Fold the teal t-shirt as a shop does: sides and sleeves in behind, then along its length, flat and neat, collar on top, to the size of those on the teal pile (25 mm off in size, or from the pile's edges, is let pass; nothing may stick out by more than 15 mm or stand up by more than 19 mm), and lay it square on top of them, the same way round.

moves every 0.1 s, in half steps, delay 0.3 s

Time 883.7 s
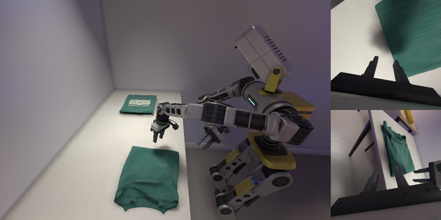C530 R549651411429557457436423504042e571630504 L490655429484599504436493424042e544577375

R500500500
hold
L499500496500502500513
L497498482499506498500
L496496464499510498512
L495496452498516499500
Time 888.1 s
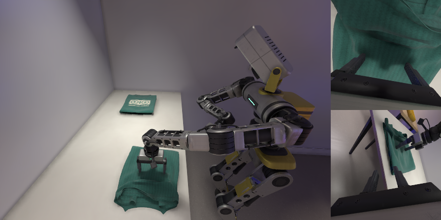C530 R549651411430557458436423503042e571630504 L485668383500600500400500505110e545589352

L501506502
L501506502
L500508500
L500508500
L500508500
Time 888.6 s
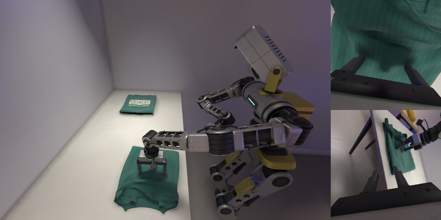C530 R549651411429557458436423503042e571630504 L485669384500600500400500505110e545589352

L500510500
L500500500
hold
hold
hold
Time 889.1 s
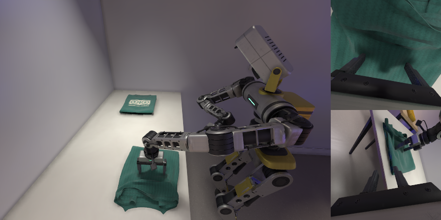C530 R549651411429557458436423503042e571630504 L485670383500600500400500505110e545590352

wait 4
L500504500
L500506500
L500506500500496500500
L501506502500490500500
L501506502500488500500
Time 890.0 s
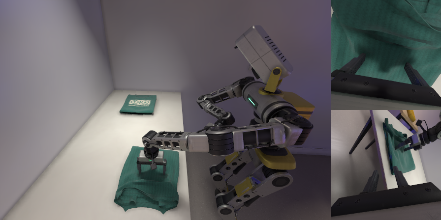C530 R549651411429557458436423503042e571630504 L485670383500600500400500505110e545590352

L500506500500486500500
L502504499500484500500
L502504499500480500500
L500506500500478500500
L500506500500476500500
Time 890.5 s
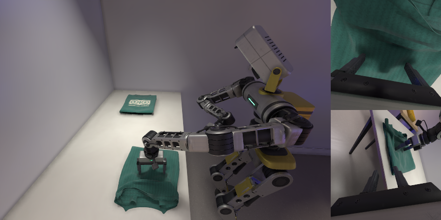C530 R549651411429557458436423503042e571630504 L485670384500600500400500494110e545590352

L502504501500474500500
L502504501500474500500
L502506499499472498500
L502506499499470498500
L504504501500470500500e498494501
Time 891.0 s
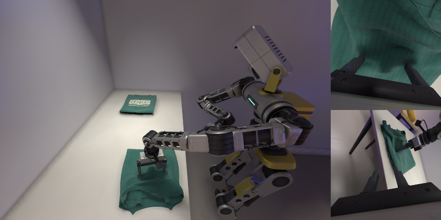C530 R549651411429557458436423503042e571630504 L485670384500600500404500473110e545590352

L504504501500468500500
L504504501500466500500
L504506501500466500500
L504504501500466500500
L504504501500466500500
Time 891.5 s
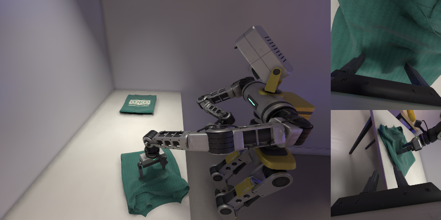C530 R549651411429557458436423503042e571630504 L486670385500600500416500446110e545589352

L504506501500466500500
L504504501499466498500e499494502
L506504500499466498500
L506506500500466500500
L506506500500466500500
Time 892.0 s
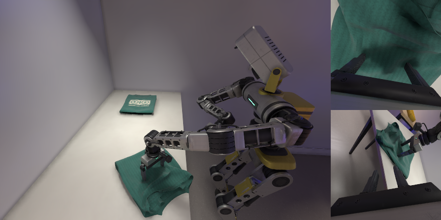C530 R549651411429557458436423503042e571630504 L487670385500600500433500425110e545588352

L506504500500468500500
L508504500500468500500
L508504500499470498500
L506504500499470498500
L506506500500472500500
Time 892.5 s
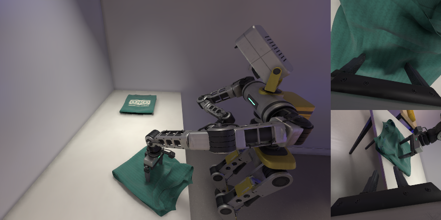C530 R549651411429557458436423503042e571630504 L488670385500600500458500409110e545586351

L506504500500474500500
L506504500500476500500
L506506500500478500500
L506504500500478500500
L506504498499480498500
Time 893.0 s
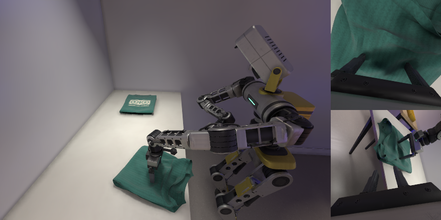C530 R549651411429557458436423503042e571630504 L490670386500600500480500402110e545586350

L504506499499484498500
L504506499500486500500
L504504499500488500500
L504504499499492498500
hold
